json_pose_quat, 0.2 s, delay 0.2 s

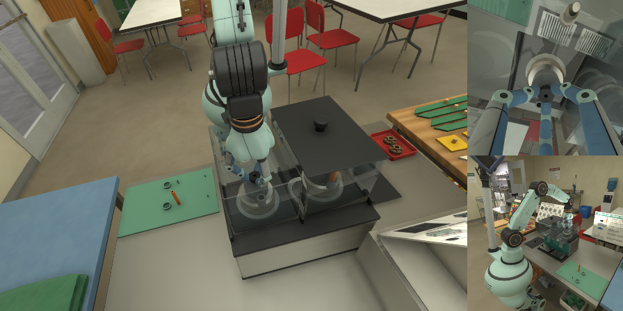R 539 -75 1013, 0 0 -100, 20 98 0, 21, tips 0 -18 146, 18 8 146, -14 10 146. Base. Camera 868 -132 1418, -71 5 -70, 21 97 -15
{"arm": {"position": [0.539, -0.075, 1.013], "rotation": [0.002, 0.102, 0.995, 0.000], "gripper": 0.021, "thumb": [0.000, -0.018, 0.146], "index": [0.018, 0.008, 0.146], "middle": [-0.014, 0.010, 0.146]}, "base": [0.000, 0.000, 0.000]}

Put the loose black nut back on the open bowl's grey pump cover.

{"arm": {"position": [0.537, -0.074, 1.013], "rotation": [0.000, 0.552, 0.834, -0.001], "gripper": 0.006, "thumb": [0.000, -0.007, 0.140], "index": [-0.001, 0.002, 0.137], "middle": [0.001, 0.000, 0.137]}}
